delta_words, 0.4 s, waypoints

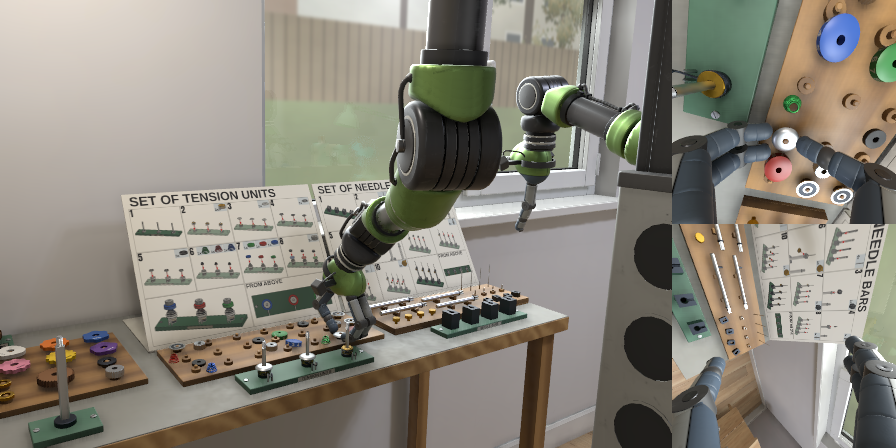R 358 167 1231, -28 72 64, -40 -69 60, 126, tips 0 -75 146, 12 74 147, -12 74 147. L 17 409 1033, -3 100 3, -72 -4 69, 23, tips 0 20 130, 12 -20 131, -12 -20 131. Base. Camera 423, 0 19 98, 100 -2 0

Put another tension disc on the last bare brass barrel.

R right 0t500500500i500500500m500500500 L right 0 close 11t500497500i500508500m500508500 B500500500
